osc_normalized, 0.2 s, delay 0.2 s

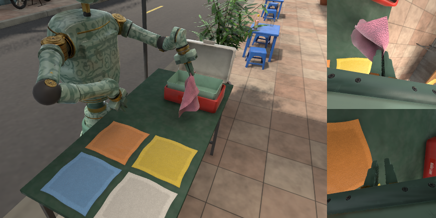R 311 -114 148, 0 48 -88, 0 88 48, 15. L 597 127 315, 42 1 -91, 91 3 42, 3. Base. Camera 912 -913 854, -34 74 -59, 90 43 2

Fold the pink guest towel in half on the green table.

[0.000, 0.000, 0.000, 0.000, 0.000, 0.000, 0.73, 0.004, 0.000, 0.001, 0.000, 0.000, 0.000, 0.95, 0.000, 0.000, 0.000]
